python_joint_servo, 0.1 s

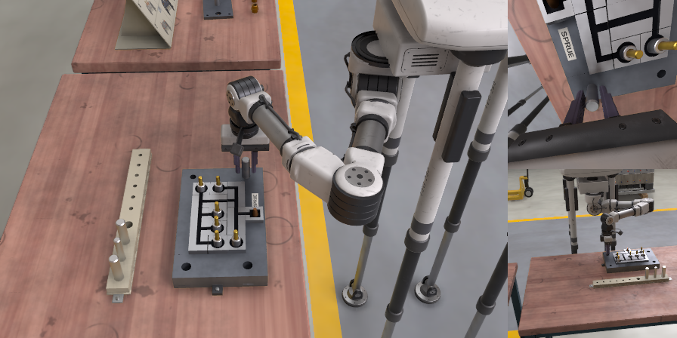R joints -77 92 87 142 -94 -90 27, 540 29 918, 1 0 -100, 100 -4 1, 28. Torso joints 640. Base. Camera 582 1038 1895, -4 -71 -70, -100 7 -1
arm.servo_j([-1.341, 1.613, 1.511, 2.479, -1.640, -1.571, 0.476])
arm.gripper.move(0.028)
torso.move(0.640)
base.move(0.000, 0.000, 0.000)

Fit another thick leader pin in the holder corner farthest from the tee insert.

arm.servo_j([-1.340, 1.644, 1.411, 2.464, -1.737, -1.610, 0.483])
